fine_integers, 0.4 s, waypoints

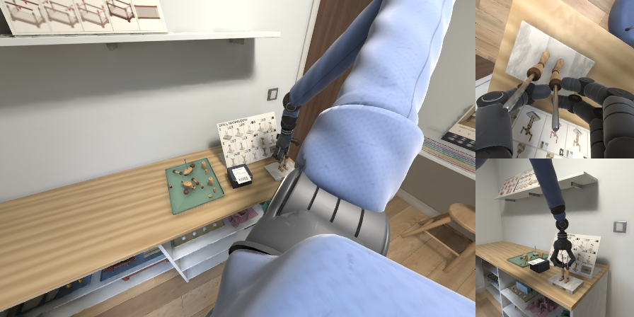R 294 -833 106, 0 -1 -100, 13 99 -1, 7, tips 0 -18 159, 15 18 161, -15 6 158. Base. Head -56 40. Camera 99 -81 725, 43 -63 -65, -83 -56 0
29356,-83346,10622,2038,31303,-138,693,0,-1751,15905,1517,1812,16054,-1517,571,15797,0,0,0,-9807,6952

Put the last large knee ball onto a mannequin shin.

29365,-83348,10562,2041,31294,-152,1972,0,-2377,15910,1517,2442,16064,-1517,1628,15844,3,3,2,-9783,6954
